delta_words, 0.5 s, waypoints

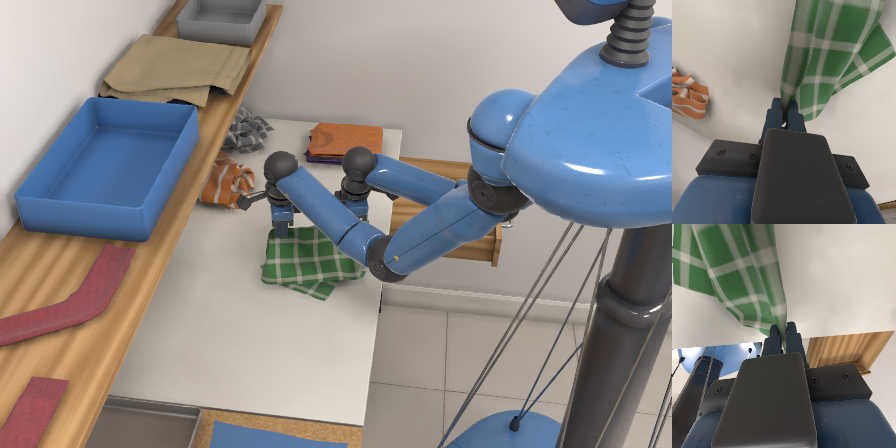R 58 1206 1546, -4 96 26, -14 -27 95, 11. L -110 1206 1522, -4 96 26, 13 27 -95, 11. Base. Camera 2083, 1 62 79, 100 -2 0

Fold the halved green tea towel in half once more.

R left 4 down 43 away 40 cw 2 close 6 L left 5 down 43 away 45 cw 1 close 4 B500500500
